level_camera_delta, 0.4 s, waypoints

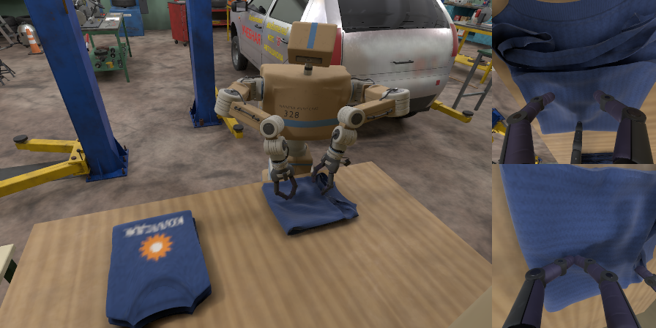R 185 746 809, 29 95 -9, 93 -26 25, 0, tips 0 -7 145, 0 6 147. L 312 725 852, -25 97 -6, 26 0 -97, 61, tips 0 39 146, 0 -39 147. Base. Camera 1574, 1 59 81, 100 -2 0

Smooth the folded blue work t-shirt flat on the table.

R500504500500500500500t500502499i500497498 L503505501500500500501t500500500i500500500 B500500500
